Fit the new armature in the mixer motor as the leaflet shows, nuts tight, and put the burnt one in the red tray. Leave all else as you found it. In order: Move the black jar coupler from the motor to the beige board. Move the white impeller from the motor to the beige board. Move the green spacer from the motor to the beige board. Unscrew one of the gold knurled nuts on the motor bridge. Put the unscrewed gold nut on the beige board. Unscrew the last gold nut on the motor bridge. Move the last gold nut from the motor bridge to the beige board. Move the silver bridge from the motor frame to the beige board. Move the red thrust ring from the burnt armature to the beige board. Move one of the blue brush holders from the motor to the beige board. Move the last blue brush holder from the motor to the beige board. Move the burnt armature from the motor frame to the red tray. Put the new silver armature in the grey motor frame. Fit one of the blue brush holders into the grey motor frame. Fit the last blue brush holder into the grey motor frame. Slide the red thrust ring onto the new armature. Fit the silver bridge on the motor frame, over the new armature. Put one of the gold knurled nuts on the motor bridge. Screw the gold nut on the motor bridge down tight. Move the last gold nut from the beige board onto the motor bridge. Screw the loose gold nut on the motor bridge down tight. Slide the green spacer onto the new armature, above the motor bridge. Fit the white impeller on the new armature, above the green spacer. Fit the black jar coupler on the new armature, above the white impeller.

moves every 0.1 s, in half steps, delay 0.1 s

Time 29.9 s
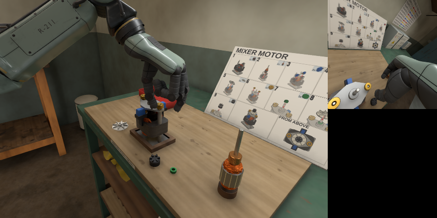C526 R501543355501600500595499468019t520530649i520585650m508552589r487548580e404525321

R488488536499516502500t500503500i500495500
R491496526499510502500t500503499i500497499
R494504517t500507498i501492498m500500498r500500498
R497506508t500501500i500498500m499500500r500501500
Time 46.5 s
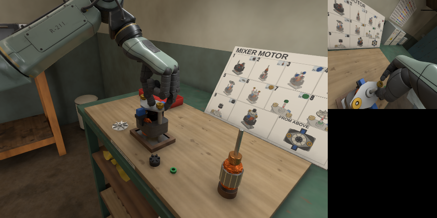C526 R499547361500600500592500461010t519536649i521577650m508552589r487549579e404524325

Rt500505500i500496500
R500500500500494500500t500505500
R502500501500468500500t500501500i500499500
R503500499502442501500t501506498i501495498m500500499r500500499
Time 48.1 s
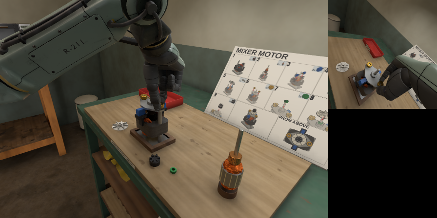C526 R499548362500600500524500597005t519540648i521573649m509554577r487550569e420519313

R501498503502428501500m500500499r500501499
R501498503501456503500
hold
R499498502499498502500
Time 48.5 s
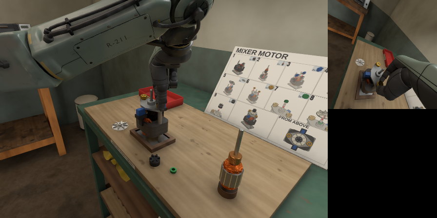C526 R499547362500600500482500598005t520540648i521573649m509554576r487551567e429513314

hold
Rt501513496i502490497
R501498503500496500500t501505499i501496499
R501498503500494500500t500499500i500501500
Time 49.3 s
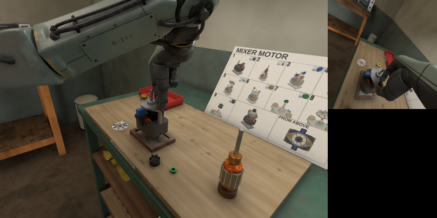C526 R499547362500600500482500598008t520537649i521574649m509554576r487551567e428514314

R498500499500574500500t500498500
R498500499500580500500t500498500i500501500
R498500499500582500500
R498500499501580498500t500498500i500501500m500500502r500498504
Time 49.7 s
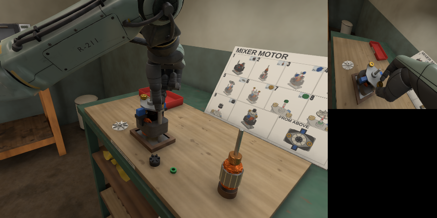C526 R499547362499600500539500592011t520535649i521577650m509554576r487551567e413522312

R499500497499576497500m500498508r500497507
R499500497498574499500i499502500m499499510r500497508
R500500500500574500500m499499508r500499507
R500500500498572499500m500500506r500500505
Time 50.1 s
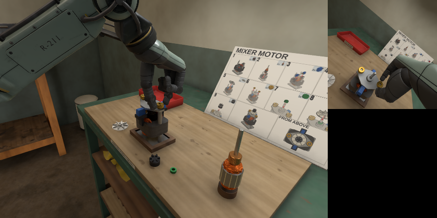C526 R499547361499600500583500555013t520533649i520578650m508552584r487548575e403527314

R498502499498572499500m500500503
R498500499498572499500m500500503r500500502
R498500499498572499500m500501502
R499500502498574499500
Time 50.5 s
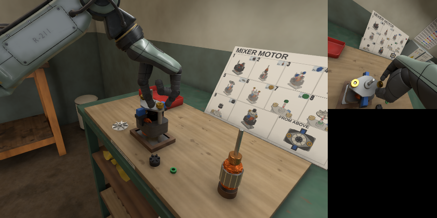C526 R499547361500600501600500503013t520533649i520579650m508552589r487548579e401527319

R499500502498572499500
R500500500497548501500
R500500500497518501500
hold
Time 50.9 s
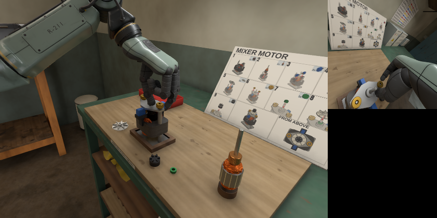C526 R499547361500600501592500461014t520533649i520579650m508553590r487548580e404524325

hold
Rt500501500i500501500
R499504502t499505500i500497500
hold
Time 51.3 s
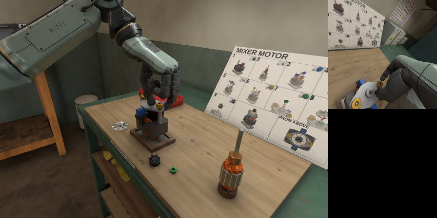C526 R499547361500600500592500461013t520534649i520579650m508553590r487548580e404524325

Rt500505500
Rt500504500i500496500
R500498500500496500500t500499500
R500500500500470500500t500501500i500501500
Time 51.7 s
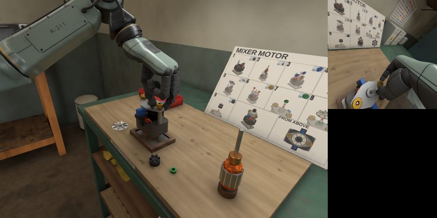C526 R499547362500600500592500461007t519538649i521576650m508553590r487548580e404524325

R503500499500440500500t501506498i501496498m500500499r500500499
R501500498500430500500t501513497i501490497m500499496r500500497
R501500498501430498500t501516495i502486496r500500496
R503500499503428499500m500500496
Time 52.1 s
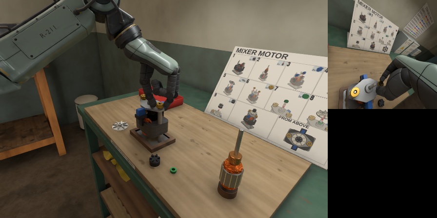C526 R499547362500600499600500504004t520540648i521574649m508552587r487548578e401527318

R503498499502428501500m500500496r500500497
R503500499502428501500m500500496r500500497
R502500501502428501500m500500496r500500497
R502498501502428501500m500500496r500501497
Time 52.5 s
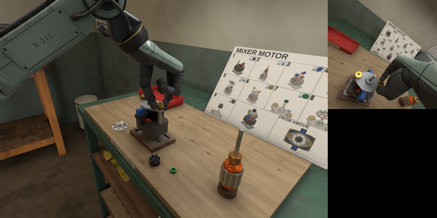C526 R499547362500600499583500556004t520540648i521573649m508552582r487548574e404526313

R504500501502426501500m500500496r500501497
R504500501502424501500
R502500501500422500500m500501497r500501497
R501500503499420502500
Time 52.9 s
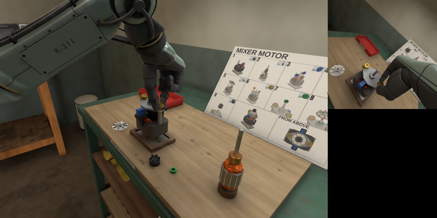C526 R499547362501600500539500592004t520540648i521573649m509552578r487549570e416521312

R503498503501420503500
R503498503501428503500m500501499r500502499
R501498503502456501500
R501498503500484500500
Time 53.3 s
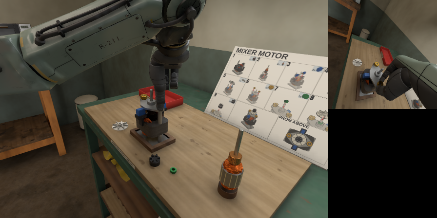C526 R499547362500600500485500599005t521539648i521573649m509554576r487551568e428513314

hold
hold
R501500503499496502500t499508498i501494498
R501500503500494500500t500501500i500499500
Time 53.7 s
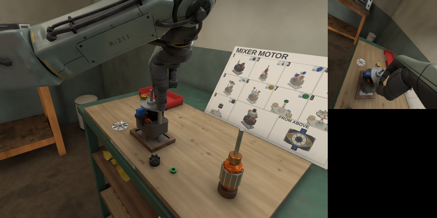C526 R499547362500600500481500598005t521539648i521573649m509554576r487552568e429512315

R501498503500496500500t500499500i500501500
R500498500500504500500
R500500500500530500500t499500500i500501500
R500500500500560500500t500500499i500501500
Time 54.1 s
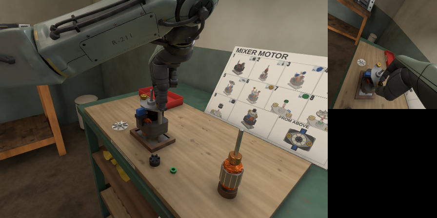C526 R499547362500600500483500599008t522537649i521574649m509554576r487552568e427514314

R498498499500576500500t500498500i500503500
R496500499500582500500i499503500
R498500499500582500500t500499500i499501500
R500500500500578500500t499498500i499501500m500499505r500498504
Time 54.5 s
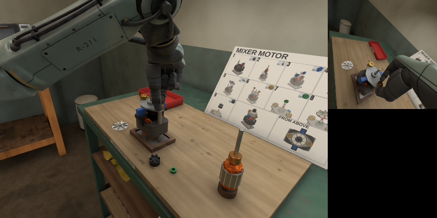C526 R499547362500600500540500591011t521535649i521577649m509554576r487552568e413523312

R500500500501576498500r500499506
R498502499499574497500i500501501m499499509r500499506
R498500499498572499500t499499500i500501501m499500505r500499506
R500500500498572499500m500501505r500498505
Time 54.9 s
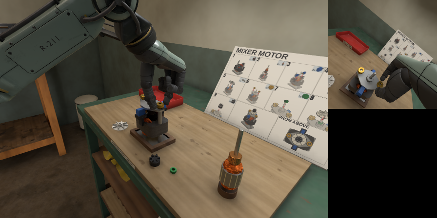C526 R499547361500600501584500554013t521534649i520579650m508553583r487550574e403527314

R500500500498572499500m500500503r500498505
R498500499498572499500m500500503r500499503
R498500499498574499500m500500502
R499500502498574499500m500500502
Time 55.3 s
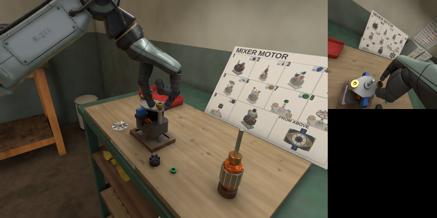C526 R499547361500600501600500501014t520533649i521579650m508553587r487548579e401527319

R499500502498570499500m500500502
R499500502497546501500
R500500500497516501500
hold
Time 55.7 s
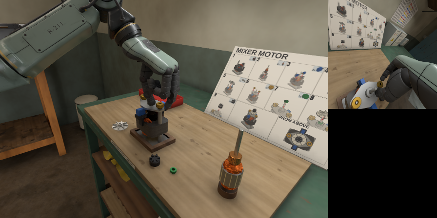C526 R499547362500600501592500460014t520533649i521579650m508553589r487548580e404524325

R498500499
hold
hold
R500502500t499503500i500495500
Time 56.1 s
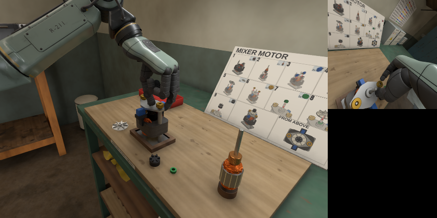C526 R499547361500600500592500461014t520533649i521579650m508553589r487548580e404524325

R500504500t499505500i500494500
R500502500t500505500i501493500
Rt500505500i501493500
Rt500505500i500498499
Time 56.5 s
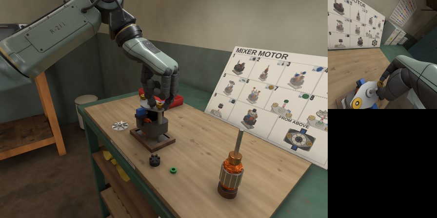C526 R499547361500600500592500461007t519537649i521574651m508553589r487548580e404524325

R500500500500496500500t501505499i501492498r500500499
R500502500500468500500t501510497i502487496m500500496r500500497
R500500500500440500500t502515495i503482494r500500496
R500500500500430500500m500500496
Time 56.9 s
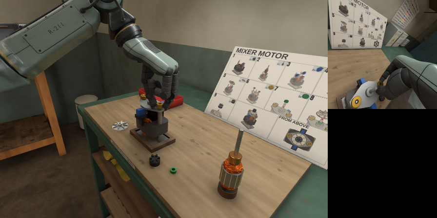C526 R499547361500600500597500477005t519539649i521573651m508553587r487548578e402526321

R500500500502430501500t502516495i503481494m500500496r500500497
R500500500502430501500i503482494m500500496r500500497
R500500500502428501500m500500496r500500497
R500500500502428501500m500500496r500501497
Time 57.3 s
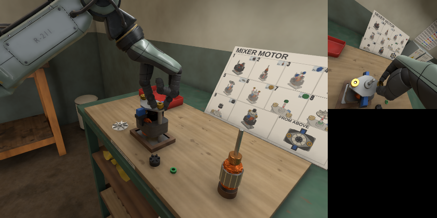C526 R499547361500600499595500531004t519539649i521572651m508553582r487548574e402527315

R500500500502430501500r500501497
R499500502502428501500m500500497r500501497
R499500502502426501500m500500497r500501497
R502500501500426500500
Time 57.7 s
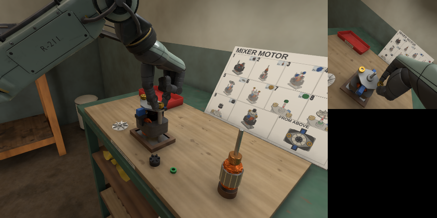C526 R499547362500600500564500577005t519539649i521572651m508553578r487549570e410524313

R502500501500422500500
R499500502499418502500m500501499r499502499
R500500500499422502500
R502500501501430503500
